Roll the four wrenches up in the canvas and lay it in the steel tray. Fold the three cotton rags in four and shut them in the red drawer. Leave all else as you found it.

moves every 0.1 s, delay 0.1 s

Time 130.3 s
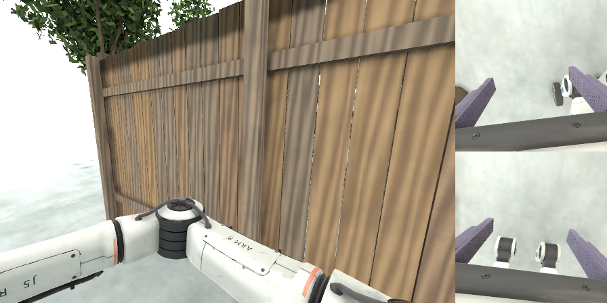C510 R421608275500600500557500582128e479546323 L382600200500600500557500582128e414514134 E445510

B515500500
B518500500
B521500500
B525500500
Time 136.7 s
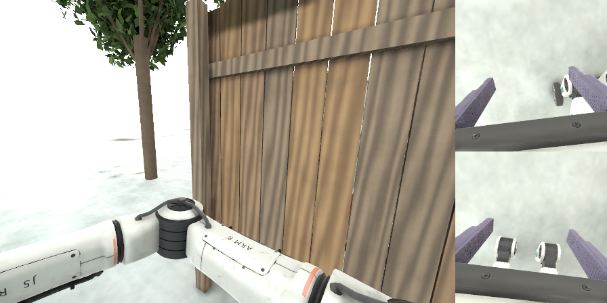C510 R421608275500600500557500582128e479546322 L382600200500600500557500582128e414514134 E445510

B505500500
B502500500
B503500500
B507500500
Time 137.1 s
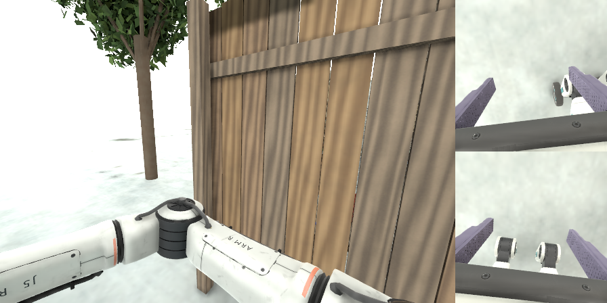C510 R421607275500600500557500582128e479546323 L382600200500600500557500582128e414514134 E445510

B512500500
B517500500
B522500500
B527500500
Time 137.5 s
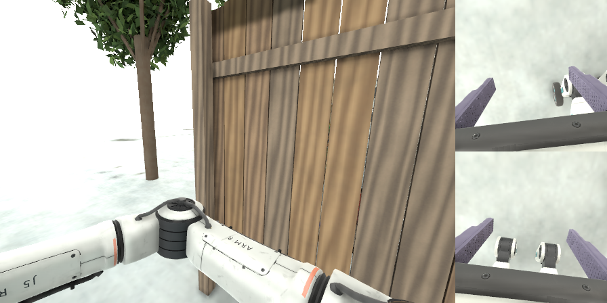C510 R421607275500600500557500582128e479546323 L382600200500600500557500582128e414514134 E445510

B531500500
B536500500
B541500500
B545500500
